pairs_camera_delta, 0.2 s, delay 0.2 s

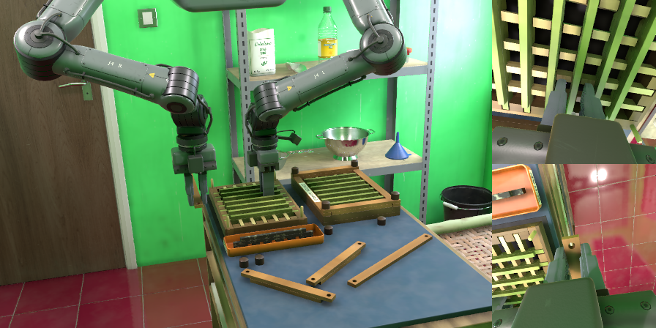R -113 80 1256, 5 94 33, -98 12 -18, 19. L 56 72 1444, 5 94 33, -20 -31 93, 22. Base. Camera 594, -5 -94 -33

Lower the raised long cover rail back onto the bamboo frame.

R: position x=+0 y=+0 z=+0 grip=-19 | L: position x=+0 y=-13 z=-7 rotation rx=+0.0 ry=-0.4 rz=-0.1 | base forward=+0 left=+0 turn_left=+0.0
